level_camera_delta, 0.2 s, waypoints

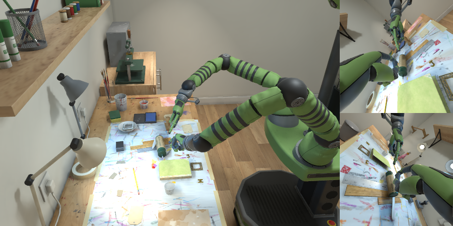R -6 829 1249, -41 89 -20, -23 -31 -92, 0, tips 35 92 109, 30 119 144, 5 30 68. L 3 828 1009, -43 89 16, 31 31 -90, 0, tips 35 -91 108, 30 -119 144, 5 -30 68. Camera 906, -1 51 86, 100 1 0

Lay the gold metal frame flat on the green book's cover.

R543500457504491499500t500500500i500501500m500500500 L543501455497509498500t500500500i500500500m500500500
